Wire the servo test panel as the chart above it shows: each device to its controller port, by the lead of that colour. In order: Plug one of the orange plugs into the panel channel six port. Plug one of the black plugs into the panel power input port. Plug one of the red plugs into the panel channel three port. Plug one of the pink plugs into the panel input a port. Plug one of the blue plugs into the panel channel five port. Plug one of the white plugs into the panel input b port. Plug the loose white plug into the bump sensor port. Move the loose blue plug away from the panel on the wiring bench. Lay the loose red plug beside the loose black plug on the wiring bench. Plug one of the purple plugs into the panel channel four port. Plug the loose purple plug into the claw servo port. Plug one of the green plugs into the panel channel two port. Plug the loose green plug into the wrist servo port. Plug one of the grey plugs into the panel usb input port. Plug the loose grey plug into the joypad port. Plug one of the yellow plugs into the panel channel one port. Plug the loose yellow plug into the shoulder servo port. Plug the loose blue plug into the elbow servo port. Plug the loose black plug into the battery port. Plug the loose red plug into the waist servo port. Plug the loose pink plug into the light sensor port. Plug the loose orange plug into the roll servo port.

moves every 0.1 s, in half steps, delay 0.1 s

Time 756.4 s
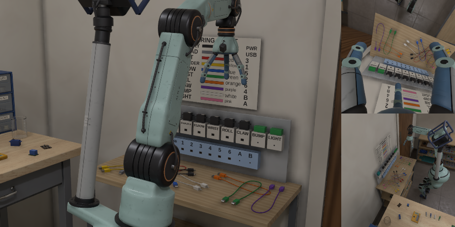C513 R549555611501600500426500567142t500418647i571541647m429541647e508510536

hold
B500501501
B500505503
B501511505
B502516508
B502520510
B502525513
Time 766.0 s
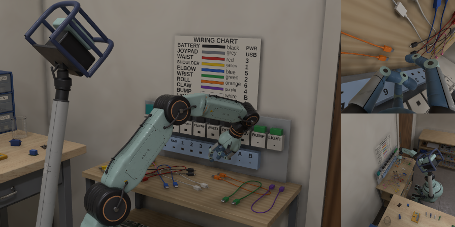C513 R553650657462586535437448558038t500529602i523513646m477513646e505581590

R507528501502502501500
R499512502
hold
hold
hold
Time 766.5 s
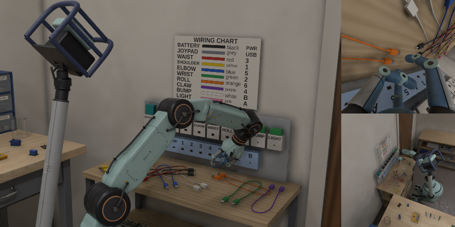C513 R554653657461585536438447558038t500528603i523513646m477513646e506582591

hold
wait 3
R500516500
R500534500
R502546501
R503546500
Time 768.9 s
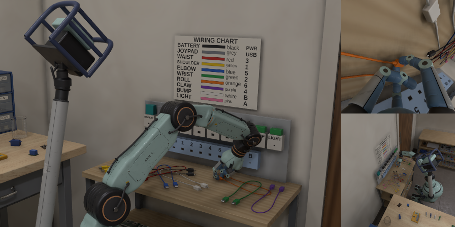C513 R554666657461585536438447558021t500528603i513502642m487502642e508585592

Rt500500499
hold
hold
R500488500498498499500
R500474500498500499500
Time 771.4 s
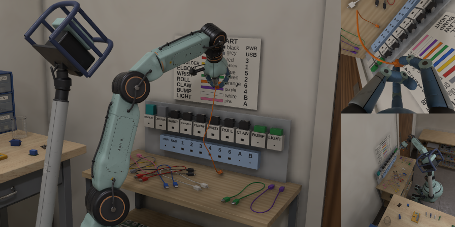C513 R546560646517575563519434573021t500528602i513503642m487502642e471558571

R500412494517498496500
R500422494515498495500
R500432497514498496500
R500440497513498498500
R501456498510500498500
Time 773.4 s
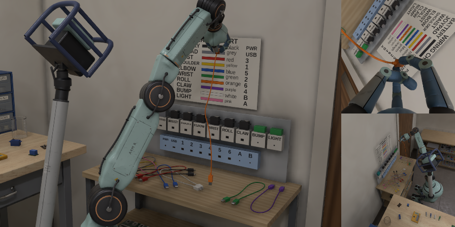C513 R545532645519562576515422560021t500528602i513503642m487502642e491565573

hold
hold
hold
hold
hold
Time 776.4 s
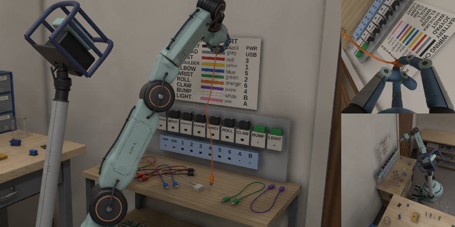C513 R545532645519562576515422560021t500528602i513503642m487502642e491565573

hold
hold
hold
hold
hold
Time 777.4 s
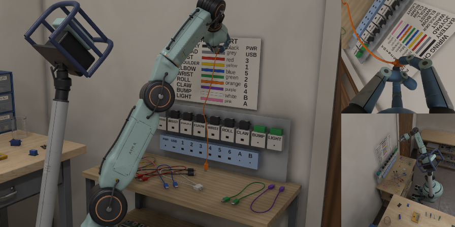C513 R545532645519562576515422560021t500528602i513503642m487502642e491565573

hold
hold
hold
hold
hold
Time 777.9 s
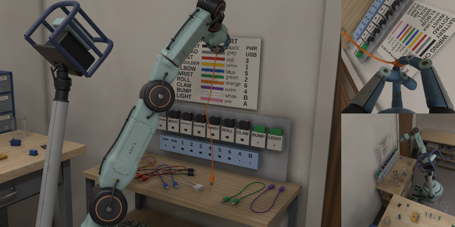C513 R545532645519562576515422560021t500528602i513503642m487502642e491565573

hold
hold
hold
hold
hold
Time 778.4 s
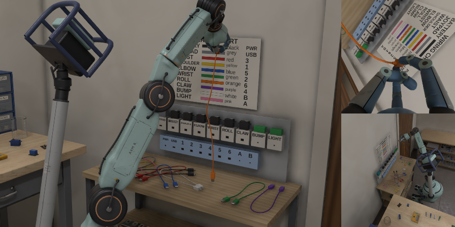C513 R545532645519562576515422560021t500528602i513503642m487502642e491565573

hold
hold
hold
hold
hold
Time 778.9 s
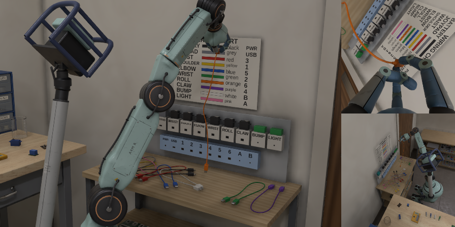C513 R545532645519562576515422560021t500528602i513503642m487502642e491565573

hold
hold
hold
hold
hold
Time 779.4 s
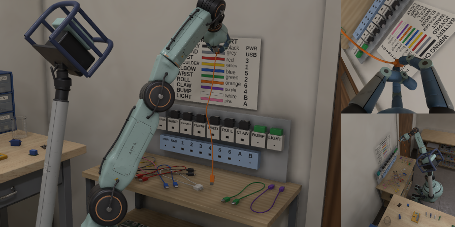C513 R545532645519562576515422560021t500528602i513503642m487502642e491565573

hold
hold
hold
hold
hold
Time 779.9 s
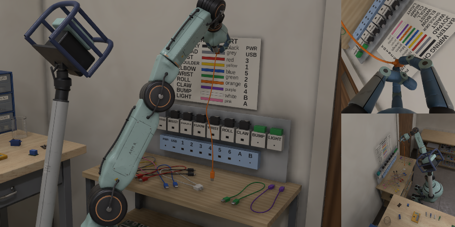C513 R545532645519562576515422560021t500528602i513503642m487502642e491565573

hold
hold
hold
hold
hold
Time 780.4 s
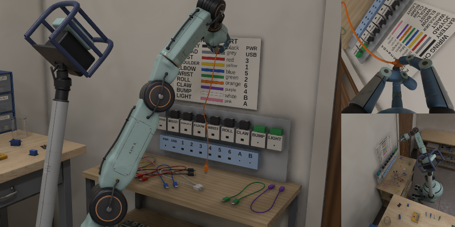C513 R545532645519562576515422560021t500528602i513503642m487502642e491565573

hold
hold
hold
hold
hold
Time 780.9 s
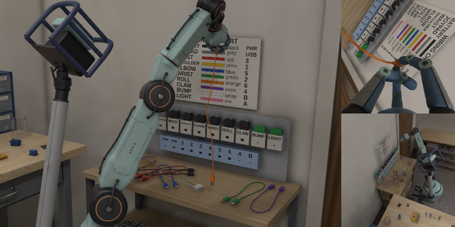C513 R545532645519562576515422560021t500528602i513503642m487502642e491565573

hold
hold
hold
hold
hold
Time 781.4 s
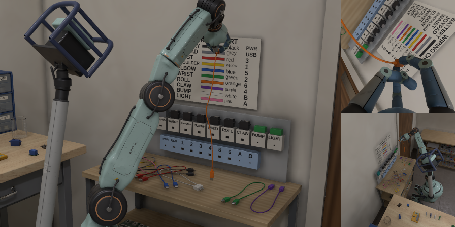C513 R545532645519562576515422560021t500528602i513503642m487502642e491565573

hold
hold
hold
hold
hold
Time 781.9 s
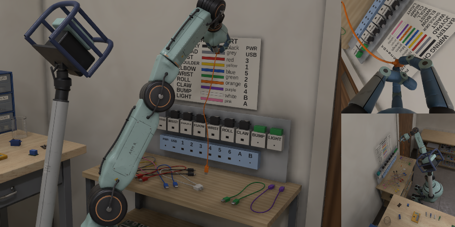C513 R545532645519562576515422560021t500528602i513503642m487502642e491565573

hold
hold
hold
hold
hold
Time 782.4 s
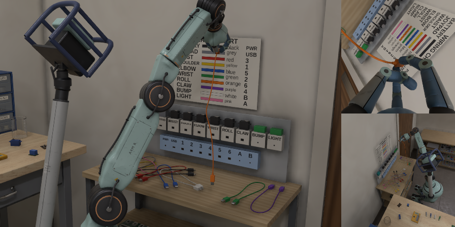C513 R545532645519562576515422560021t500528602i513503642m487502642e491565573

hold
hold
hold
hold
hold
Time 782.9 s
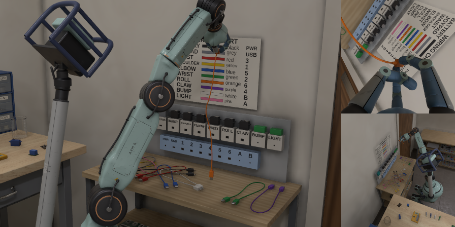C513 R545532645519562576515422560021t500528602i513503642m487502642e491565573

hold
hold
R516500490500510500500
R531500482500520500500
R533498481500522500500
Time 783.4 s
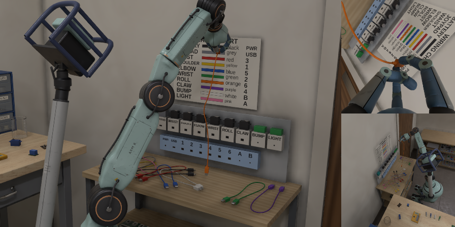C513 R548532644523562575518422560021t500528602i513503642m487502642e489564573

R526500485500516500500
R517504493501510498500
R507510495
R508514494498506499500
R522520490498512499500
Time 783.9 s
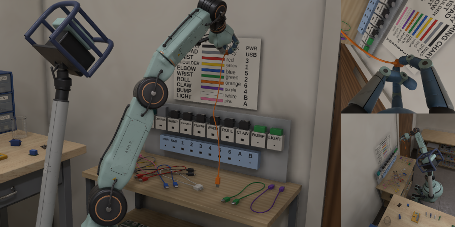C513 R553534641531562572524421557021t500528602i513503642m487502642e483561571

R533524483500518500500
R534522479500522500500
R522518484497516500500
R505516494496506502500
R498520496495502503500
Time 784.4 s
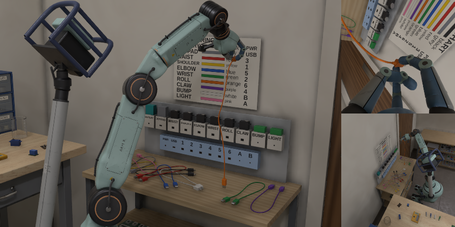C513 R560540637541563566532422554021t500528602i513503642m487502642e476559570

R495528493490500505500
R495532490489500506500
R497536492489500506500
R494540489488500508500
R489542485487500510500
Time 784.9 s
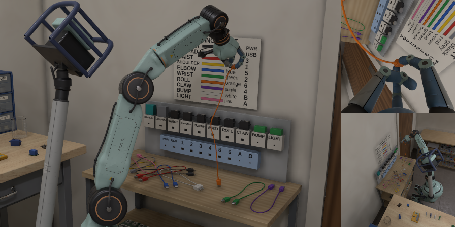C513 R559548635537570561536429560021t500528602i513503642m487502642e473558570

R484548478481502513500
R479558472476502516500
R473564467472500518500
R470566464472500518500
R470568464472500518500
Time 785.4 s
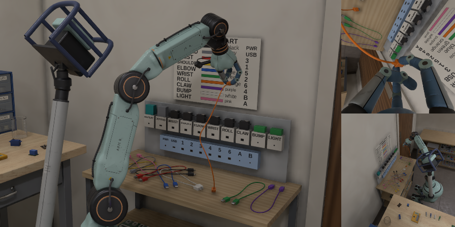C513 R554564627528585544545448573021t500528602i513503642m487502642e469557569

R472572468472500518500
R473576482478500513500
R472584499488500508500
R470596516497500503500
R472600529504500498500
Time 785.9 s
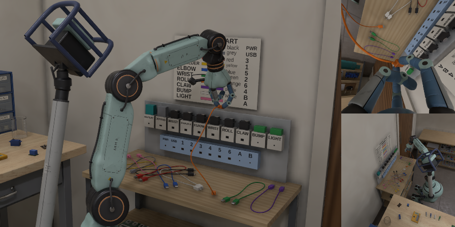C513 R546584621518594528549467580021t500528602i513503642m487502642e463556568

R474604536507500495500
R479600540510500495500
R495596546510500495500
R511590552510502495500
R526586559510502495500
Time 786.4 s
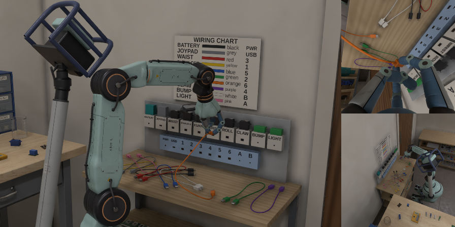C513 R541614633521591534548459578021t500528602i513503642m487502642e457555563

R534584561510500495500
R537584564510500495500
R539582562510500495500
R537578561508500494500
R537574561508500494500
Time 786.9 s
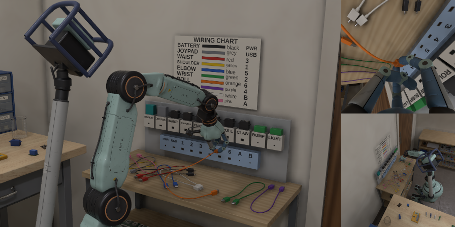C513 R550637650525588541546452575021t500528602i513503642m487502642e471559573

R535560554
R530544545505502497500
R522526532
R514512520503500500500
R506502511
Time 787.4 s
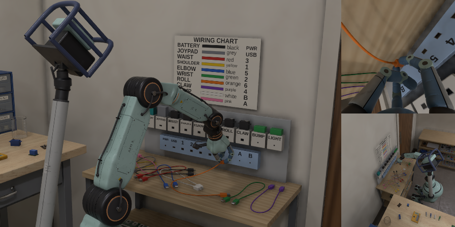C513 R557650662527586544545448572021t500528602i513503642m487502642e480564582

hold
hold
hold
hold
R505500510504498498500
R510498519508496497500
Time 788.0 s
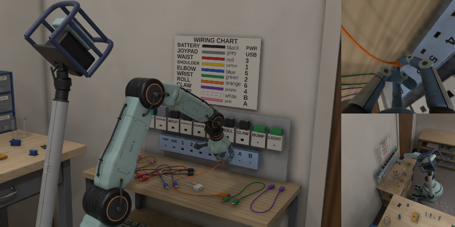C513 R558650663527585545545447572021t500528602i513503642m487502642e481564582

R512498523508496497500
R513498522505496497500
R511500518504498498500
R510500516
R507498514
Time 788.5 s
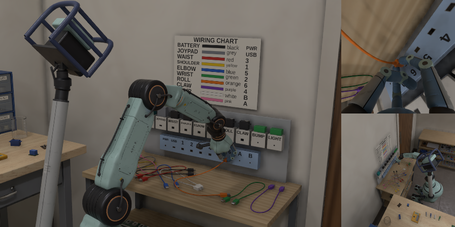C513 R561649669528582550542443570021t500528602i513503642m487502642e484566585

R506500511
R505502510
hold
hold
hold
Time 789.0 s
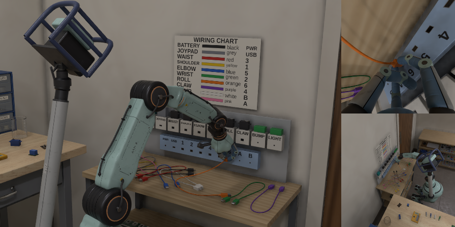C513 R562649670528582550542443570020t500528602i513499641m487499641e484567585

hold
hold
R503502503508496509500
R504502501513492519500
R506502502513498522500
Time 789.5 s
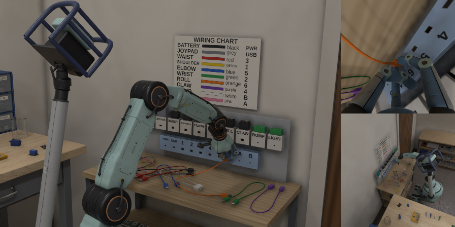C513 R562649670523581554543442569020t500528602i513499641m487499641e486567585

R502502504510506516500
R498502506498510499500
R498502506487508481500
R498500506482502472500
R500500506483496474500
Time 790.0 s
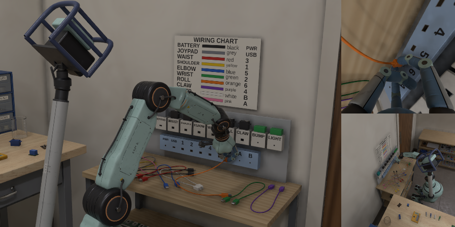C513 R562649670526582552546443568020t500528602i513499641m487499641e484567585

R503502505494494489500
R506502505503498505500
R505502504506500508500
R503502505
hold
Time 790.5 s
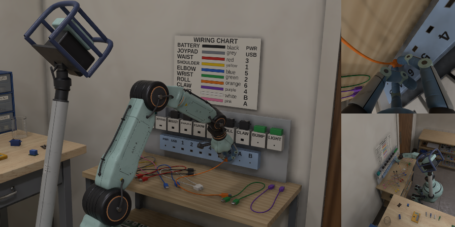C513 R562649670528582551541442570020t500528602i513499640m487499640e484567585

hold
R497502495
R489500485
R486500480
R487498478
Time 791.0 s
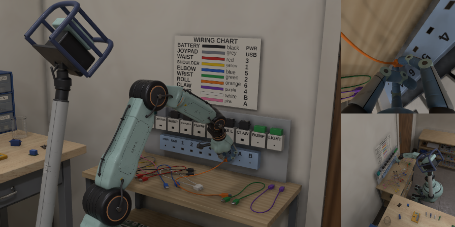C513 R560649668528581551541442570020t500528602i513501642m487501641e482565583

R493500486
R497500495499500502500
hold
hold
hold
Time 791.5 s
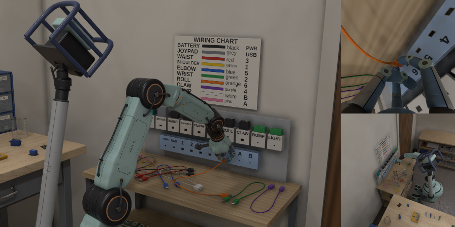C513 R559649666527582551542443570020t500528602i513501642m487501642e481564582

R506504505501502498500
R511506512503504497500
R512504513503502497500
R508502512
R506502511501500498500
R506500511
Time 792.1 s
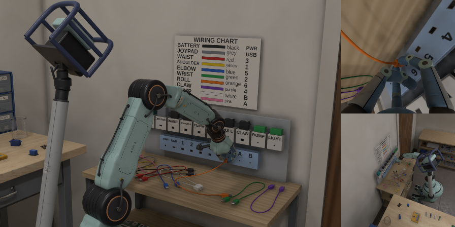C513 R561650669530581551542441569020t500528602i513501642m487501642e483566584

R506500511
R505500510
R505500507
hold
hold
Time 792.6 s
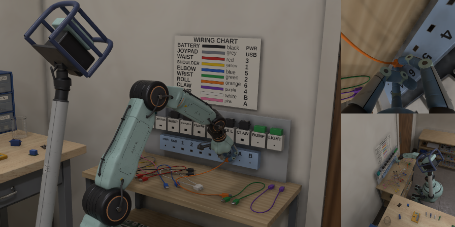C513 R563650670530580552542440569020t500528602i513501641m487500641e484567585

R502502504
hold
R505502510
R508500512501500498500
R508502512
R508502515503500497500
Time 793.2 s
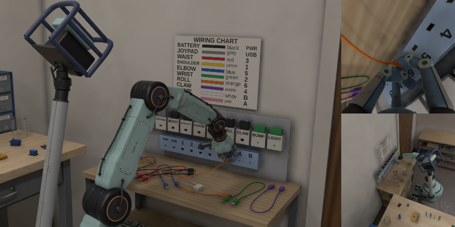C513 R563650671530580552541440568020t500528602i513500641m487499641e485567586

R511504518
R511504518504500498500
R511506515
hold
R502502504501500498500
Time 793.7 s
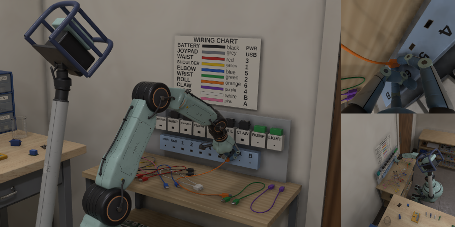C513 R565650674531578554540438567021t500528602i513498640m487498640e486568587

hold
hold
hold
R502502501499500502500
R500500500497500503500
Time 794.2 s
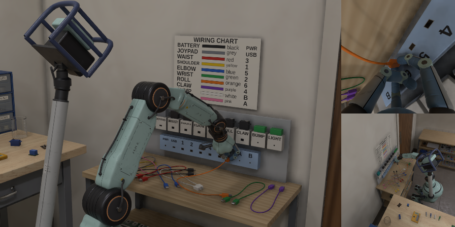C513 R565650674531578554540438567020t500528602i513499640m487499640e486568587

R500500500495500503500
R500498500
R500498500
hold
R500500500
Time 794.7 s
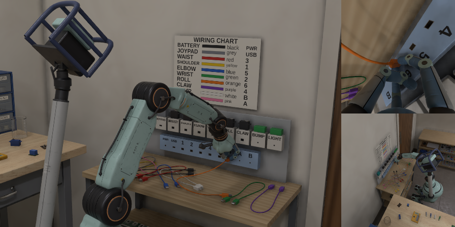C513 R564650673530580552541440569020t500528602i513500641m487500641e486568587

hold
Rt500500501i501503498m499503498
Rt500500499i508505499m492505499
hold
Ri507505498m493505498
R500500500499500502500i509505499m493505497
Ri506503500m493506498
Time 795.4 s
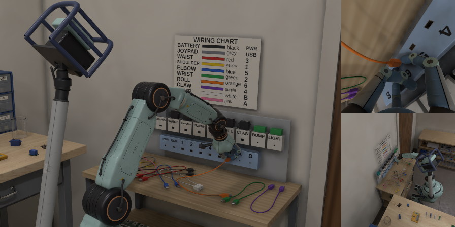C513 R564650673530580552541440569030t500528601i521505639m481504638e486568587

Rt500500501i504502502m491508501
Ri504502503m487511504
Ri503503504m489510506
Rt500500501i501502503m495509505
Ri498500500m501507504
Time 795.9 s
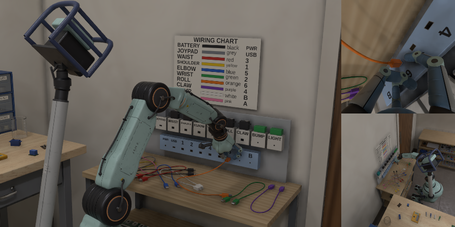C513 R564650673530580551542441569041t500528602i527508641m472508638e485568587

Ri496499498m507505504
Ri495498495m511504503
R502502504i497499497m513504502
R494502495i500500499m513504499
R486500483i502501501m508505497
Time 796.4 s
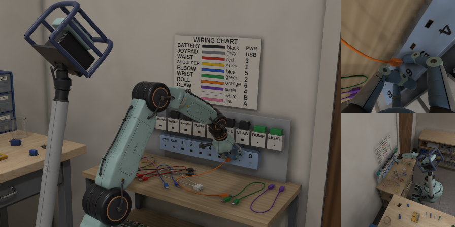C513 R564650673531580551542440568033t500528602i523507639m480507643e485567586

R483502474496500502500i502501502m499502497
R484504473493500505500i498502504m495499501
R486506477489500506500i495501503m494499504
R489508482489502506500i494502503m499499504
R492506491493502505500i497502503m500500503
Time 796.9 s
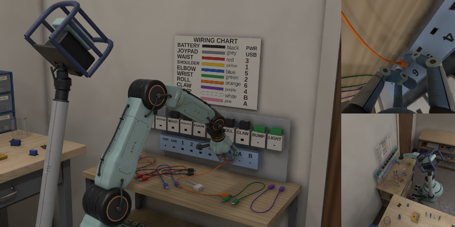C513 R560651666528584547544446572034t500529602i522509643m480510643e482565584

Ri499502503m500501503
Ri500501503
hold
Ri492496501m508496501
Ri491495501
Ri491495500m509495500
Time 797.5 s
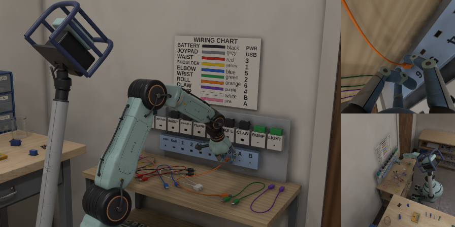C513 R559651665527585545545448572030t500529602i517510647m483510647e482565584

hold
hold
hold
hold
hold
hold
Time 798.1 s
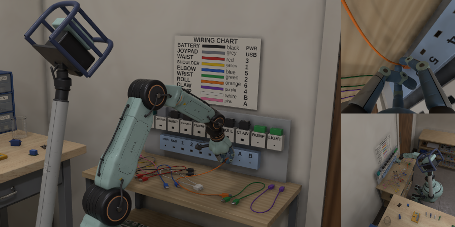C513 R559651665527585545545448572019t500528603i510506647m490506647e482565584

Rt500500499
Rt500500498
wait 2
R502498504
R503496508t500500501
R506496511t500500502
R506498511
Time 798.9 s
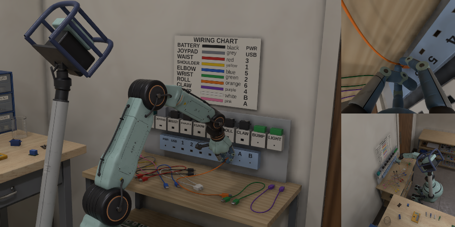C513 R560651666527585545545448572019t500528601i510505647m490505647e483566585

R507498514i499502500m501502500
R510496516i499506500m501506501
R511498518t500500498i499511501m502512502
R511498518i499517502m501517504
R511496518i501518504m498519505
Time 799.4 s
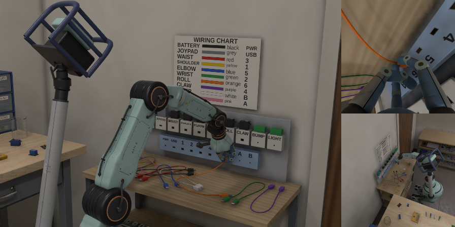C513 R561650668527586544546449573017t500528602i511499645m490498644e485567586

Ri503519505m495521506
R508500515
R508502512
R502502504
R497498495
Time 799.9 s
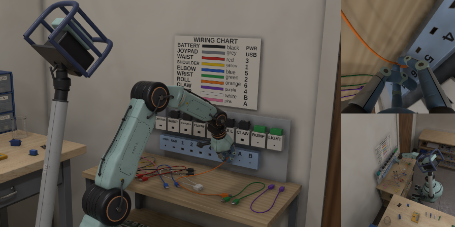C513 R561650668527586544546449573017t500528600i510503646m489503647e484567586

R492494488
R492492485t500500502i500499500m502500499
R495494490t500499500i497488496m503495496
Rt500499499i497487496m503490495
Ri498496498m502496497
